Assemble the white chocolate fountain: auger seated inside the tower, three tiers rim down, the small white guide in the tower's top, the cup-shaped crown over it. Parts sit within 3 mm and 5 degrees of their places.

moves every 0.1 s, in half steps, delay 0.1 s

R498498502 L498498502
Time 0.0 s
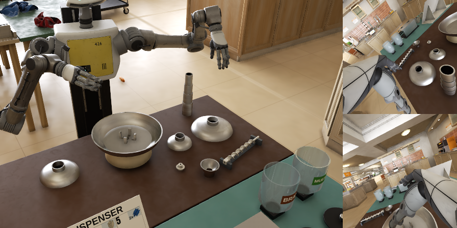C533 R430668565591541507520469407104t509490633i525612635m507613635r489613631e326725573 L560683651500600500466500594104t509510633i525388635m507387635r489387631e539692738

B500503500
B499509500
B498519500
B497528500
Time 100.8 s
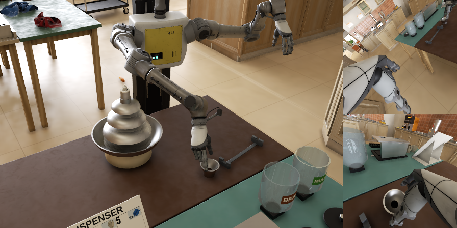C533 R544738525535593487466500406064t510496634i516605636m507547580r489543571e467666605 L652683696500600500466500594104t509510633i525388635m507387635r489387631e631692783

R504524502t502510500i500493499
R502516502t500502500i500491500
R498506500t500502500i500498500
Rt500509500i501493501m500500498r500500498
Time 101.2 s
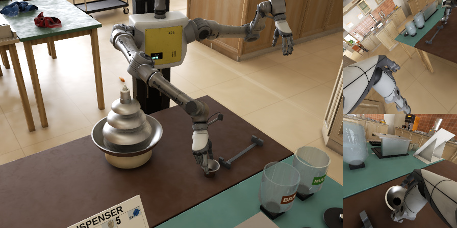C533 R545744525535593487466500406049t511506634i516596635m507547580r489543571e470670606 L652683696500600500466500594104t509510633i525388635m507387635r489387631e631692783

Rt501517500i501489501m500500496r500500497
Rt501518499i501485500r500500497
R498492502t501518499i501482499m500500497r500500497
R498482502t500516498i501483498m500500497r500500497
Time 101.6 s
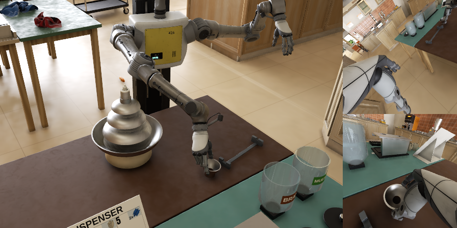C533 R545744525535593487466500406040t512513634i517591636m507547577r489543569e470670606 L652683696500600500466500594104t509510633i525388635m507387635r489387631e631692783

R498466502t500517498i501483498m500500497r500500497
R496454502t500517498m500500497r500501497
R496446502t500518498m500500497r500501497
R496448502t500518498m500500497r500501497
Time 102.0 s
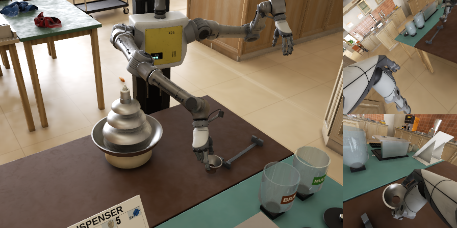C533 R545738525535593487466500406040t512513634i517590635m507547573r489544565e469666605 L652683696500600500466500594104t509510633i525388635m507387635r489387631e631692783

R498462502t500518498m500500497r500501497
R498480502t500518498m500500497
Rt500518498m500501497r500501499
Rt500518498r500502499
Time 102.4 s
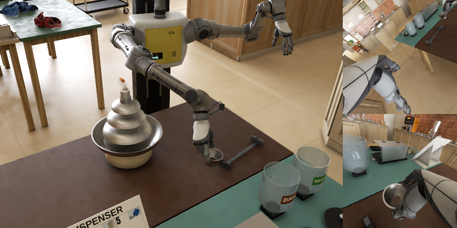C533 R546730525535593487466500406040t512513634i517590635m507547570r489545561e468662605 L652683696500600500466500594104t509510633i525388635m507387635r489387631e631692783

R496496502t500518498
Rt500518498
Rt500518498
Rt500518498
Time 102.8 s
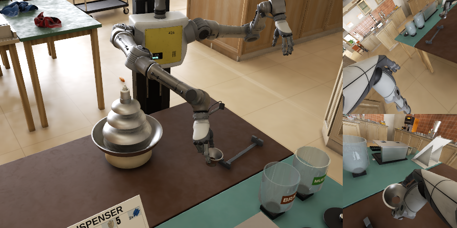C533 R545730525535593487466500406040t512513634i517590635m507548568r489547560e467661605 L652683696500600500466500594104t509510633i525388635m507387635r489387631e631692783

R496502502t500518498
R496508502t500518498
R494518502500500496500t500518498
R490532505499500492500t500518498
R486544505497500490500t499518498
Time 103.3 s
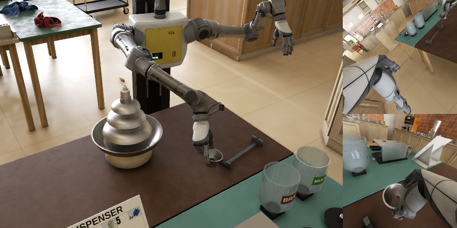C533 R545732525536592487466500406040t512513634i517590635m507548568r489547560e467662605 L652683696500600500466500594104t509510633i525388635m507387635r489387631e631692783

R488550507497500490500t499517498
R492544507497500490500t499517498
R494534504497500492500t499518498
R494518502t499518498
